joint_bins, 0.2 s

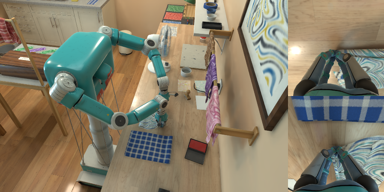R joints 52 7 -50 62 40 -86 -84, 504 -48 934, 10 0 -99, -71 70 -7, 3, tips 0 -5 126, 5 0 127, 0 11 123, -9 0 125. L joints 66 32 -86 79 70 -66 -159, 491 139 935, 10 0 -99, 71 -70 7, 0, tips 0 5 125, 6 0 125, 0 -8 125, -6 0 122. Torso joints 633. Base. Camera 582 -909 2011, -16 71 -69, 98 22 -1

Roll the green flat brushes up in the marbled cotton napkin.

128 128 128 127 127 130 128 0 128 128 128 128 128 128 128 128 128 128 128 128 128 128 128 128 125 130 129 0 128 128 128 128 128 128 128 128 128 128 128 128 128 128 128 128
